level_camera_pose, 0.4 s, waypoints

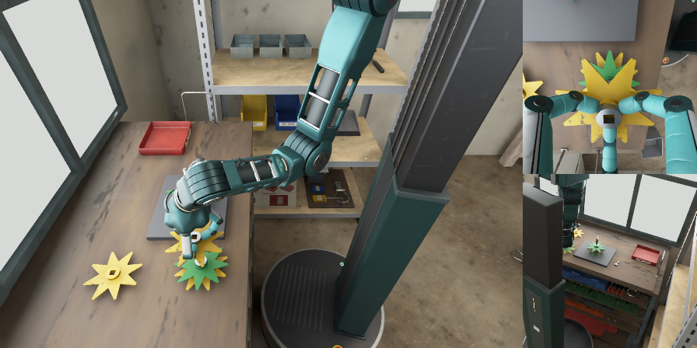R -155 591 407, 0 100 0, 87 0 -50, 28, tips 0 -24 135, 19 11 135, -19 11 136. Base. Camera 1518, 0 67 74, 100 0 0
R461648352500600500587500450028t500500500i500500500m500500500 B500500500

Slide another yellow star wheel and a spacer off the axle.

R461661352500600499587499450014t500512492i482489486m519489486
